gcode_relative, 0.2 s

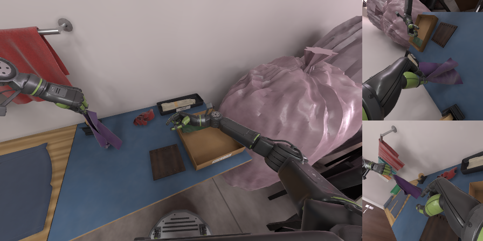R 496 29 980, -52 84 -16, 85 53 -1, 12, tips 15 28 125, 15 66 126, 6 44 74, -10 40 66, -22 39 59. L 498 389 1086, 34 16 -93, -9 99 13, 0, tips 16 -43 125, 17 -54 126, 6 -45 63, -10 -43 56, -22 -42 50. Base. Head -3 46. Camera 104 -2 1424, 69 -4 -72, -5 -100 0

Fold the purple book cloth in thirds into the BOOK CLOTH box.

T1 G91 G1 X0.0 Y0.0 Z0.0 A0.0 B0.0 C0.0 S12.4
T2 G91 G1 X-1.1 Y-11.3 Z25.4 A-2.0 B-1.4 C1.3 S0.0
